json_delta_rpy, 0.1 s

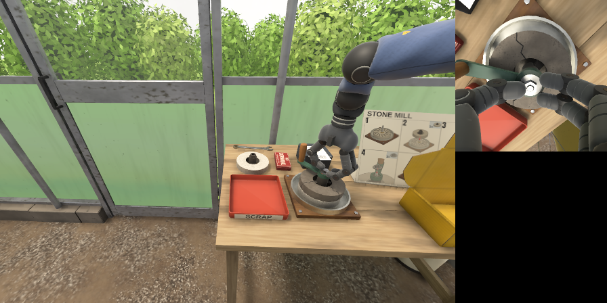R 688 -272 922, 0 -1 -100, -73 -69 1, 16, tips 0 -18 157, 15 20 161, -15 19 160. Base. Head 7 32. Camera 142 6 1332, 84 10 -54, 12 -99 0

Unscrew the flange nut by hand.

{"arm": {"position": {"x": 0.0, "y": 0.4, "z": -0.1}, "rotation": {"roll": 0.3, "pitch": 0.0, "yaw": 10.6}, "grip": 0.01}}
